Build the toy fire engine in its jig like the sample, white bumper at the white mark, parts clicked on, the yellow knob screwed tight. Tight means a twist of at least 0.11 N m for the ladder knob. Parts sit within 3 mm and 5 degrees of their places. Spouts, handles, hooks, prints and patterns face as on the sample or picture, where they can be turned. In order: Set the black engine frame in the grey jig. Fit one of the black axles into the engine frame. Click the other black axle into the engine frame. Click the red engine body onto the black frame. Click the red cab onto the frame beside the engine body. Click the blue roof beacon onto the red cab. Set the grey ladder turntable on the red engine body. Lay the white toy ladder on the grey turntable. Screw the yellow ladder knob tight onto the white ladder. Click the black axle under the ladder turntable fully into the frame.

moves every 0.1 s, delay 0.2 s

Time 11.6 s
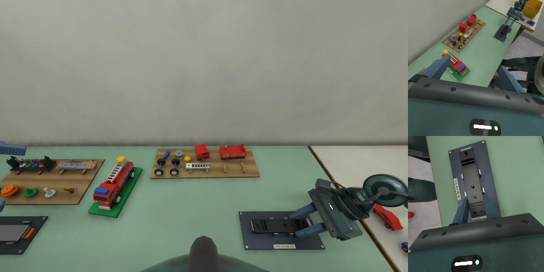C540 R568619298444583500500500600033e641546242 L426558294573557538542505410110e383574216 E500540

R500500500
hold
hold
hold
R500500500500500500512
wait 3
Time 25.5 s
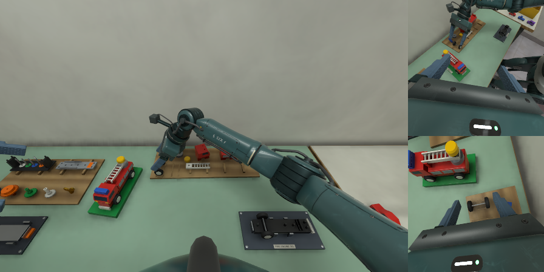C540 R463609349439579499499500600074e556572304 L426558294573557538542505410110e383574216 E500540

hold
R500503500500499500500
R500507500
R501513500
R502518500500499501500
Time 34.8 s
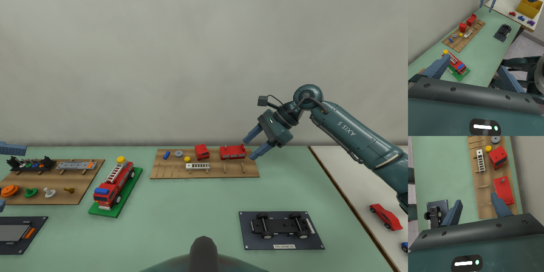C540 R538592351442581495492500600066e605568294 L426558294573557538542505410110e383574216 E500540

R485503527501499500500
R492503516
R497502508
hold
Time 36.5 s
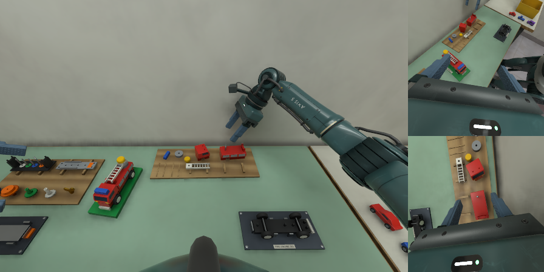C540 R529593367453588495490500599066e589560305 L426558294573557538542505410110e383574216 E500540

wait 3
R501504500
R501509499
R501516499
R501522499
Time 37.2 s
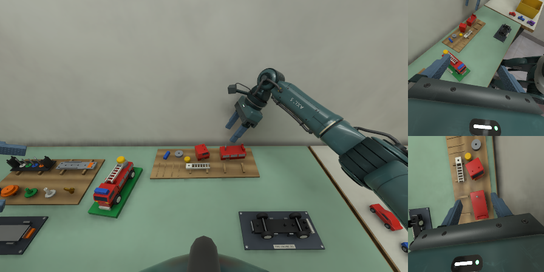C540 R529595367453588495490500599066e589561304 L426558294573557538542505410110e383574216 E500540

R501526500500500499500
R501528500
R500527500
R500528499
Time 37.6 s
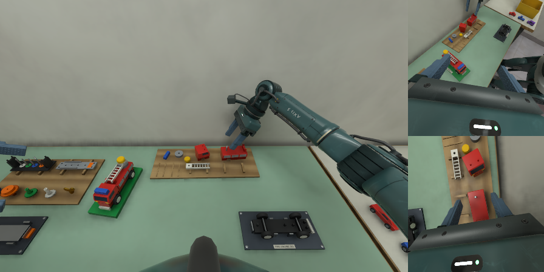C540 R529605367454588495490500599066e589565303 L426558294573557538542505410110e383574216 E500540

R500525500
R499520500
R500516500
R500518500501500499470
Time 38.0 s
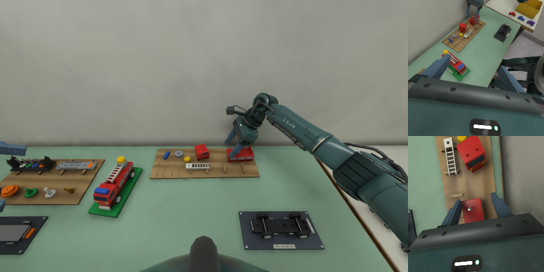C539 R529612367453588495490500599066e588568303 L426558294573557538542505410110e383575217 E500540

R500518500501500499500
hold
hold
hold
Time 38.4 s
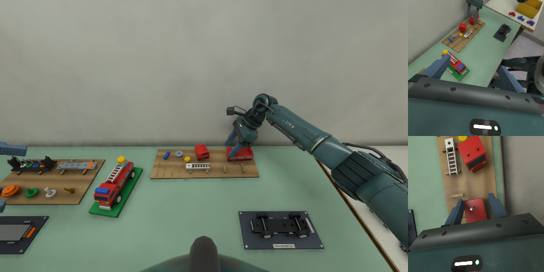C539 R529612367452588494489501599047e587568303 L426558294573557538542506410110e383575217 E500540

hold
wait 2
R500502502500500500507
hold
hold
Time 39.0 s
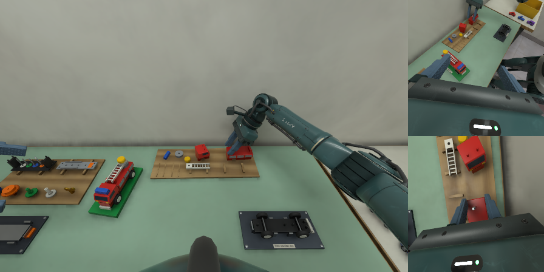C539 R529612367452588494489501599039e587568303 L426558294573557538542505410110e383575217 E500540

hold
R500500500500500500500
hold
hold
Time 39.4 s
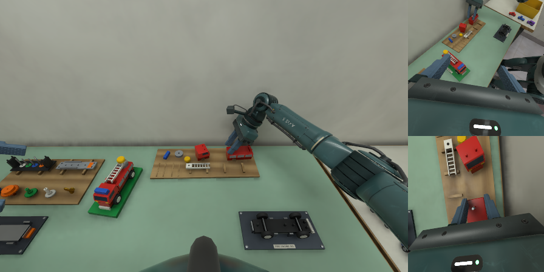C540 R529612367452588494489501599036e587567303 L426558294573557538542505410110e383574216 E500540

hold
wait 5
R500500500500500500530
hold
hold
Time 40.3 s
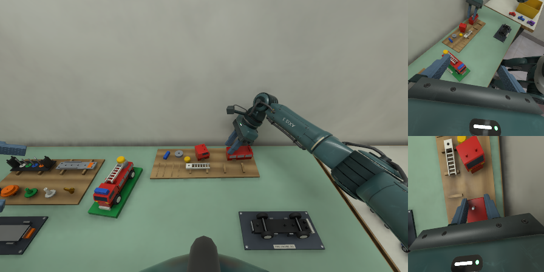C540 R529612367452588494489501599039e587568302 L426558294573557538542505410110e383574216 E500540

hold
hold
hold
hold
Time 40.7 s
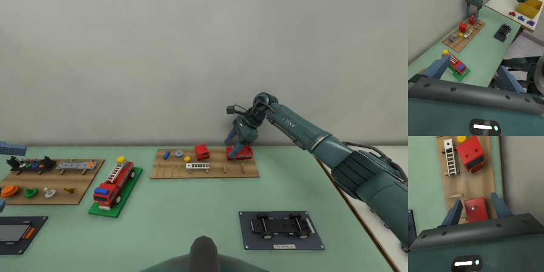C540 R529612367452588494489501599066e587567302 L426558294573557538542505410110e383574216 E500540

hold
R500506499501500499500
R501510498502500498500
R506504498
R511491499
R517486498501501500500
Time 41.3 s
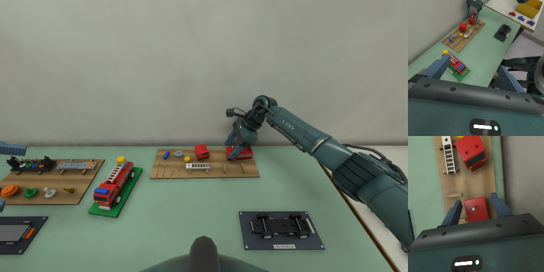C540 R530614366454589495489500599066e589569301 L426558294573557538542505410110e383574216 E500540

R520487498501501499500
R518492498
R511495499
R506497500
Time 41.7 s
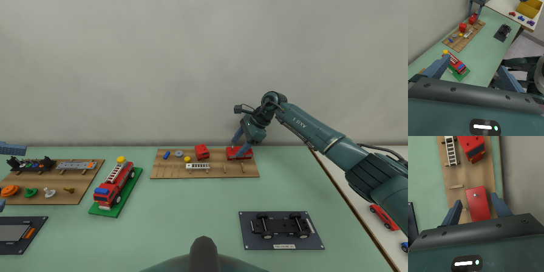C540 R537609366455589497490499600066e594567300 L426558294573557538542505410110e383574216 E500540

hold
R500500500
hold
hold
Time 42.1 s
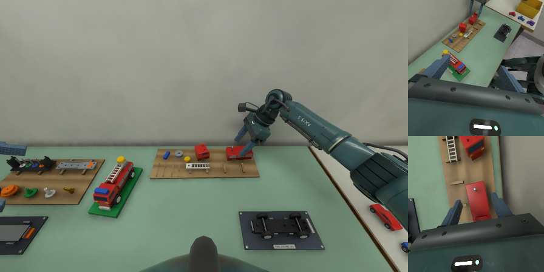C540 R539609366454589497490499600066e595566300 L426558294573557538542505410110e383574216 E500540

hold
R500505501
R501510501500500501500
R501516501499500501500
R500518502499499501500
R499515501
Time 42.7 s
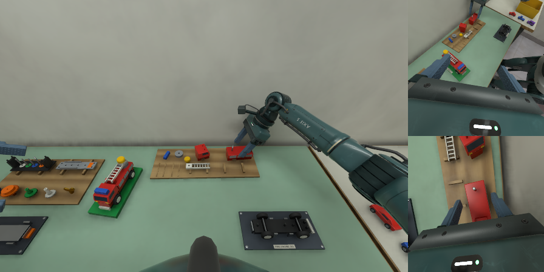C540 R539612366454589496490499600066e595568299 L426558294573557538542505410110e383574216 E500540

R500509500
R501504500
hold
hold
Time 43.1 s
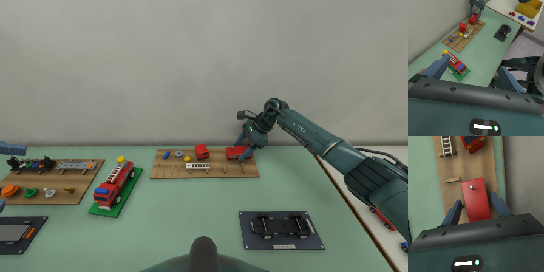C540 R539617366453588495489500599066e593569299 L426558294573557538542505410110e383574216 E500540

R500500500500500500470
hold
hold
hold
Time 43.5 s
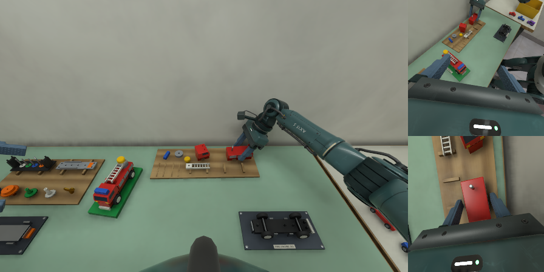C540 R539617366453588495489500599053e593569299 L426558294573557538542505410110e383574216 E500540

hold
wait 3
R500497499
R500493497
R502487491500501500500
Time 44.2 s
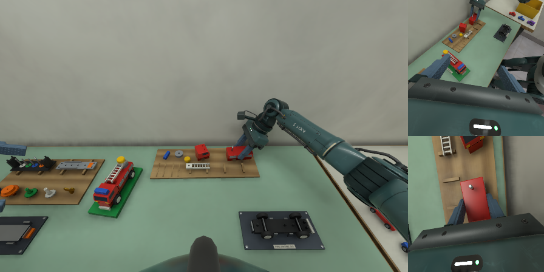C540 R539617366453588495489500599047e593569299 L426558294573557538542505410110e383574216 E500540

R504483483
R506482472500502500500
R508481462
R509484454499502501500
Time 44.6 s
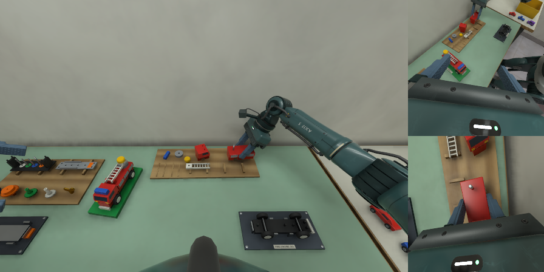C540 R540611361453588496491499600047e601569295 L426558294573557538542505410110e383574216 E500540

R510485449499502501500
R510488448499503500500
R510490448500503500500
R510492448
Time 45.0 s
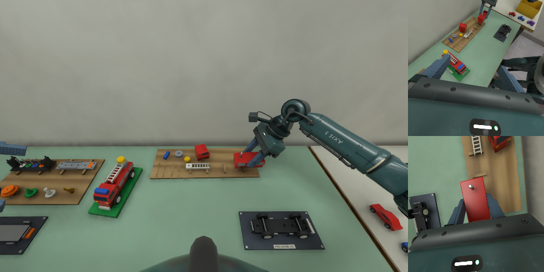C540 R544605342453588498494499600047e617569283 L426558294573557538542505410110e383574216 E500540

R510493449499502501500
R509496455499502500500
R507498462499502500500
R505500474
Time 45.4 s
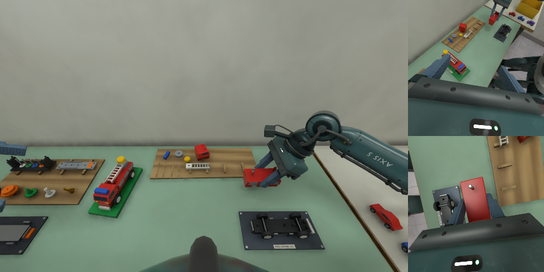C540 R548601321453588500498499600047e629565268 L426558294573557538542505410110e383574216 E500540

R503501485
R501501493
R500500498
hold
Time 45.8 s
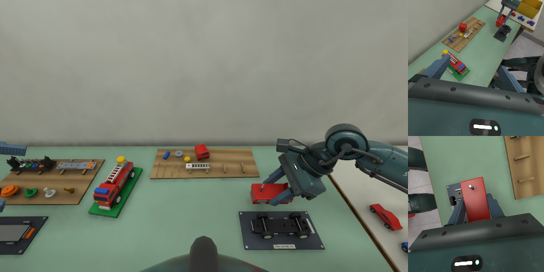C540 R550602311453588500499500600047e632562262 L426558294573557538542505410110e383574216 E500540

hold
hold
R501501495
R501501489
R502502481
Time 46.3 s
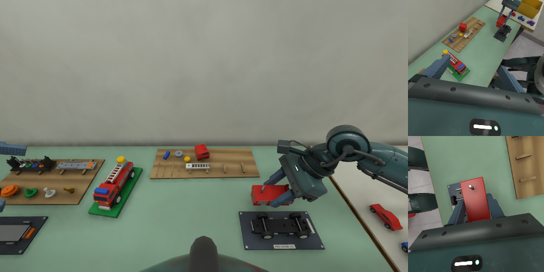C540 R550602311453588499499500600047e633562262 L426558294573557538542505410110e383574216 E500540

R502504475500501501500
R502506475
R501509479499500501500
R501512488
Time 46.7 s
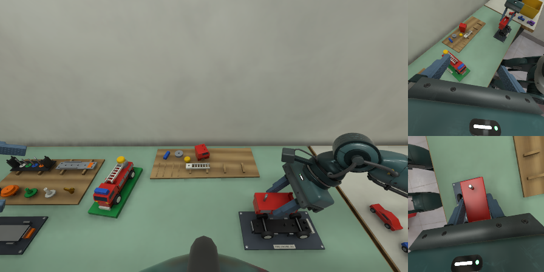C540 R551603302453588500500500600047e636558255 L426558294573557538542505410110e383574216 E500540

R501515494
R501515499
R500513500
R500509500
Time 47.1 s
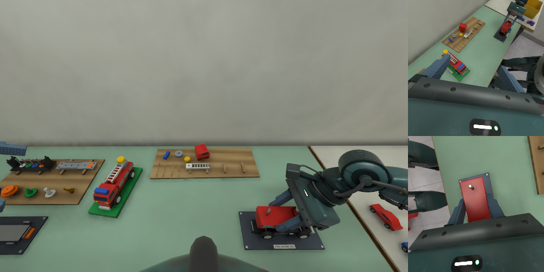C540 R551608298452588499500501600047e637557252 L426558294573557538542505410110e383574216 E500540

R500508500
R500508500
hold
hold
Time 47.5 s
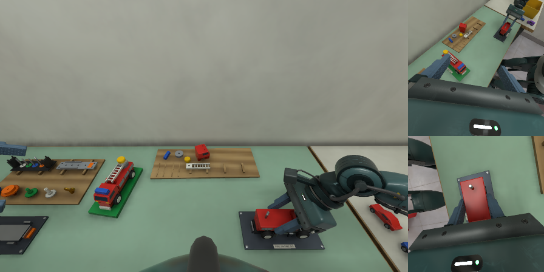C539 R552610298453588500500500600047e637558252 L426558294573557538542505410110e383574216 E500540

R499506500
R499503501
hold
R498503500500500500500
R499503499
hold
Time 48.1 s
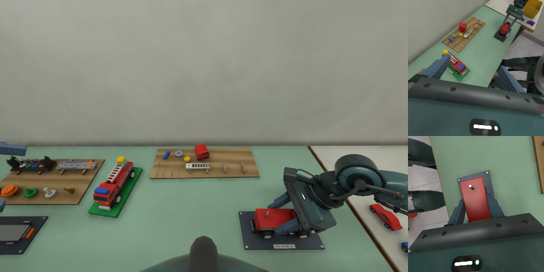C539 R551610298453588499500501600047e637558253 L426558294573557538542505410110e383574216 E500540

R501500499
R501499499
hold
hold
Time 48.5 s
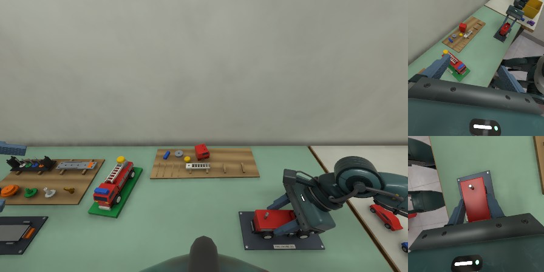C540 R551610297452588500500500600047e637558252 L426558294573557538542505410110e383574216 E500540

hold
R501501500
R501502500
R501503500
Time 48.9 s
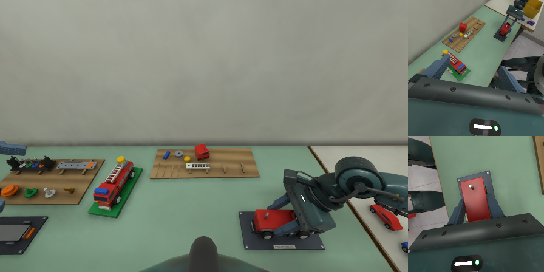C540 R551610297452588500500500600047e637558252 L426558294573557538542505410110e383574216 E500540

R501504500
hold
hold
hold
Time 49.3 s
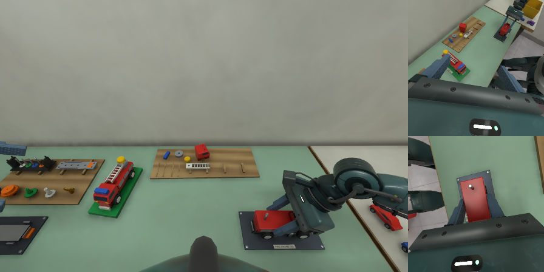C540 R551612298452588500500500600047e637559252 L426558294573557538542505410110e383574216 E500540

R501503500
R501505500
R502509500
R502513500
R503516500
R503517500
hold
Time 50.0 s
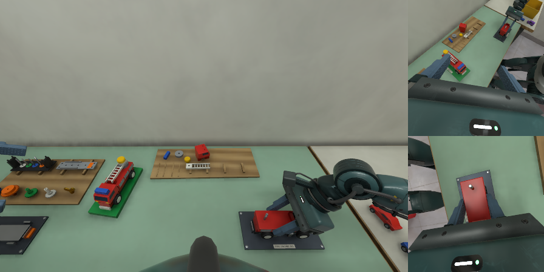C539 R551612298452588500500500600047e637559252 L426558294573557538542505410110e383575216 E500540

hold
R503513500
R502509500
R502504500
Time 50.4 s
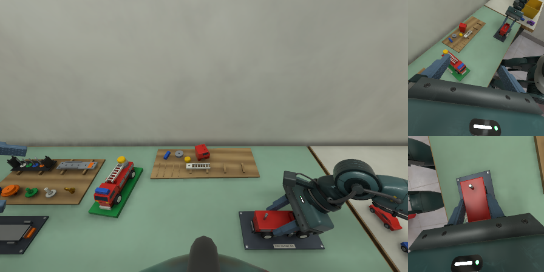C539 R551612298451587500500500600047e637559252 L426558294573557538542505410110e383575216 E500540

R501501500499500499512
R501500500
hold
hold
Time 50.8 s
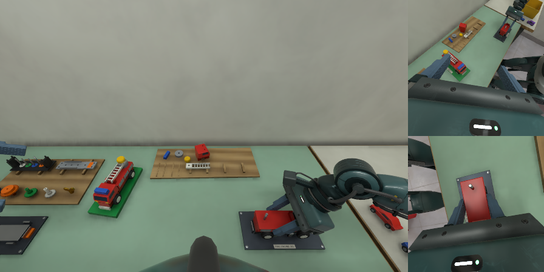C540 R551612298451587499500501600047e637559252 L426558294573557538542505410110e383574216 E500540

hold
hold
R500500500
hold
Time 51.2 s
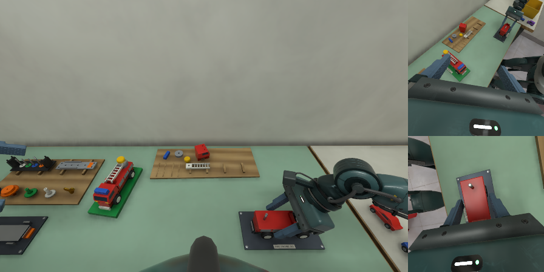C540 R551612298452588499500501600059e637559252 L426558294573557538542505410110e383574216 E500540

hold
R500497500
R500492500
R500485500
R499480501500501500500
R497476504500504499500
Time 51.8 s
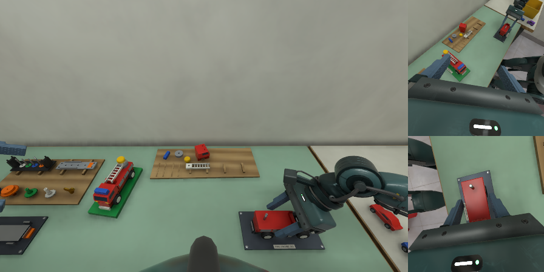C540 R551609298452588499500501600059e637558252 L426558294573557538542505410110e383574216 E500540

R494474509500509499507
R490476515500516498500
R487479522499522497500
R484485527498528496500
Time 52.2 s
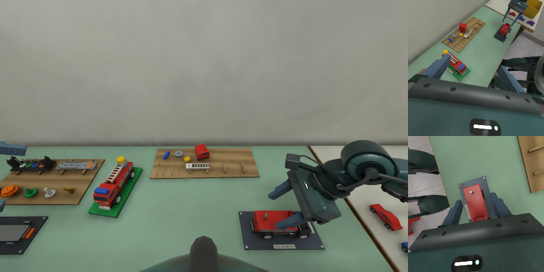C540 R549598301454589505513501599066e636558256 L426558294573557538542505410110e383574216 E500540

R482490530498532495500
R481493530498533495500
R482494530498533496500
R483496529497533497500
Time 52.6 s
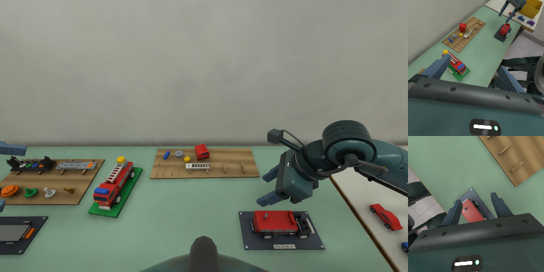C540 R542593313466592520552501585066e626565272 L426558294573557538542505410110e383574216 E500540

R483497528496533497500
R482498527496533497500
R482498527496533497500e463495535
R482498527495532498500e468481533
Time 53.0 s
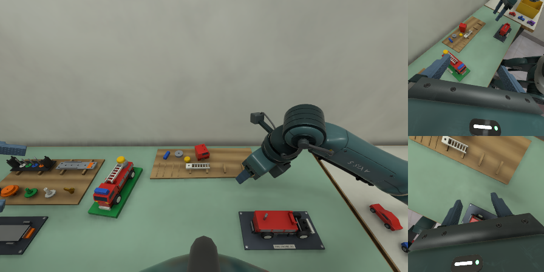C540 R535592325482594527585501552066e611569288 L426558294573557538542505410110e383574216 E500540

R482498528495533499500e472470531
R482499527495533499500e471468528
R482499526496533500500e470473523
R482499526496533501500e470477519
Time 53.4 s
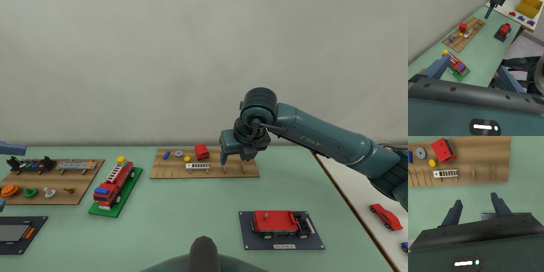C540 R527591336498597525600500507066e598559301 L426558294573557538542505410110e383574216 E500540

R482500525496532501500e467484516
R481501525495532502500e467486513
R481501525495532503500e467485511
R481500526496532503500
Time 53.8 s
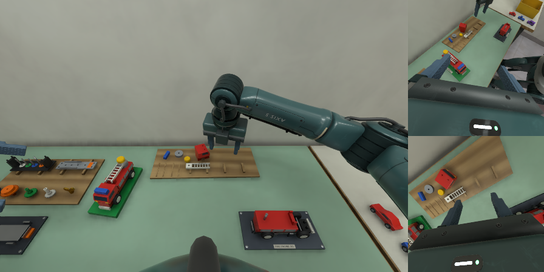C540 R520592347507598517592500461066e584551308 L426558294573557538542505410110e383574216 E500540

R480502525497532503500
R480503525497532503500
R480503525497532504500
R483504523498528504500
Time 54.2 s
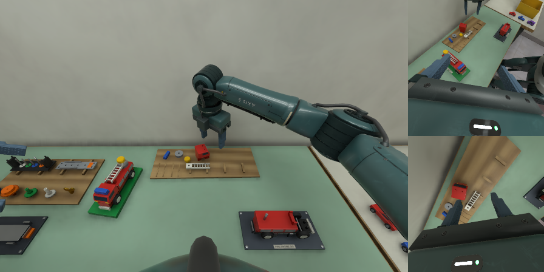C540 R511592357509599507565500424066e568548311 L426558294573557538542505410110e383574216 E500540

R485505519499523503500
R490504513500516502500
R494503508500509502500
R498502504500504501500
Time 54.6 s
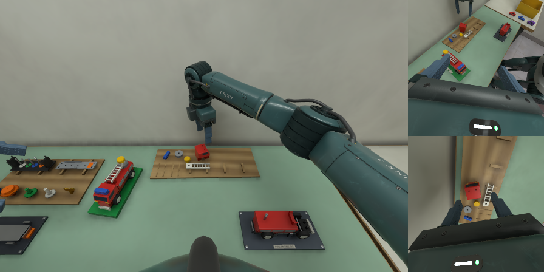C540 R505594365506600502536500407066e554546311 L426558294573557538542505410110e383574216 E500540

hold
hold
hold
hold
R500503500
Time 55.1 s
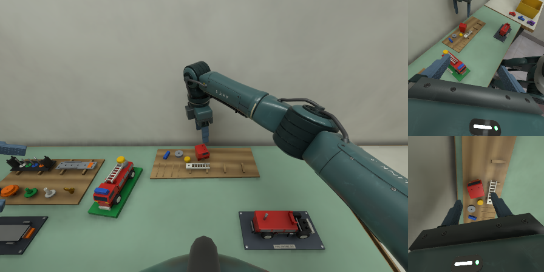C540 R504594366505600502532500405066e552546311 L426558294573557538542505410110e383574216 E500540

R500508501500499500500
R500515501500498500500
R500521501500497500500
R500525500
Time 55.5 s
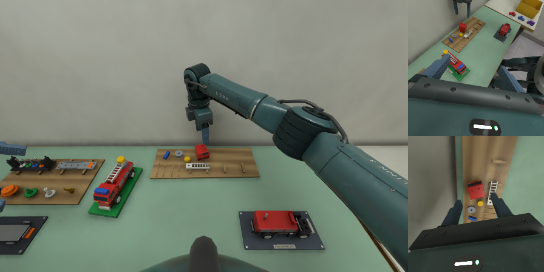C540 R504597367505600502533500406066e552547311 L426558294573557538542505410110e383574216 E500540

R500526500
R500527500
R500526500
R499523500
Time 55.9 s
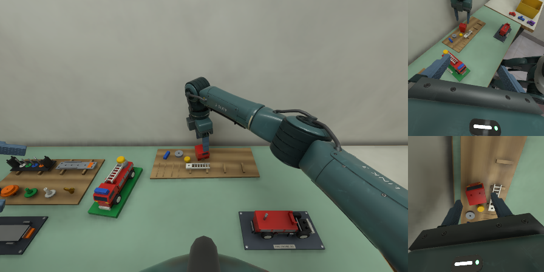C540 R504608367505600502535500406066e551552310 L426558294573557538542505410110e383574216 E500540

R500519500
R500513500
R500507501
R500503500
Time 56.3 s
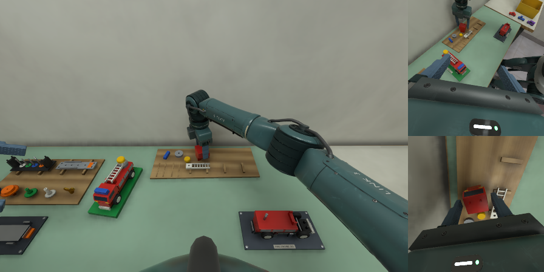C540 R504616367505600502535500406066e550556309 L426558294573557538542505410110e383574216 E500540

hold
hold
R500500500500500500470
hold
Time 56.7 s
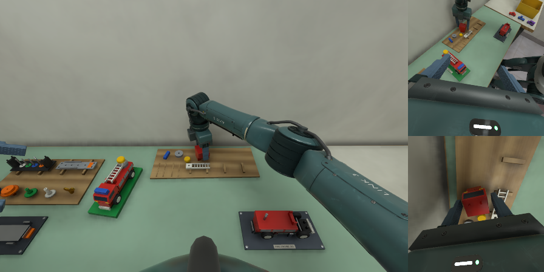C540 R504617367505600502535500406066e550556309 L426558294573557538542505410110e383574216 E500540

hold
hold
hold
hold
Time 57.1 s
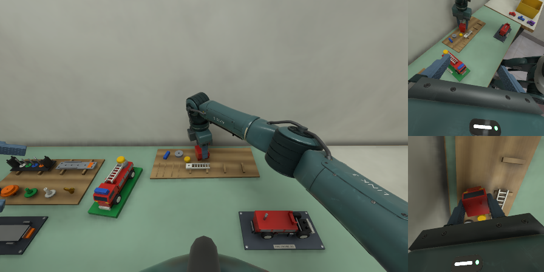C540 R504617367505600502535500406047e550556309 L426558294573557538542505410110e383574216 E500540

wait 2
R500496500
R502492499
R506486495500501500500
R513482490500502501500
R522478482500503501500
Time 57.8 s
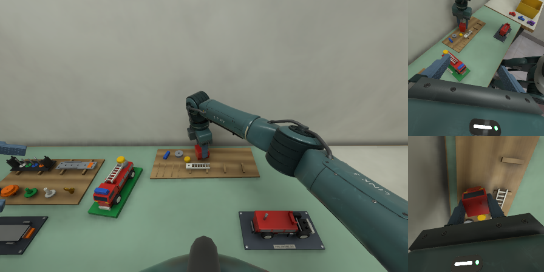C540 R505615366505600502535500406047e553556309 L426558294573557538542505410110e383574216 E500540

R529478476500504500500
R535481471500506500500
R539485468499506500500
R541489466499506500500
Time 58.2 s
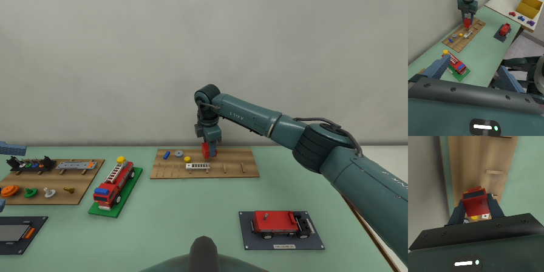C540 R514606358505600503530501405047e573556310 L426558294573557538542505410110e383574216 E500540

R541490466499506500500
R542492466499507500500
R542493466499507500500
R542495466499506500500e546493476
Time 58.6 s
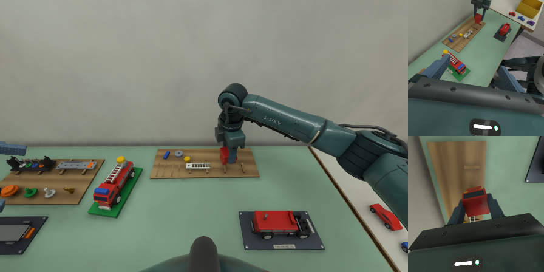C540 R531601344505600502522501402047e595557303 L426558294573557538542505410110e383574216 E500540

R542496465499506499500e545491473
R543497464499507499500
R543499464499507500500
R542502466499506500500
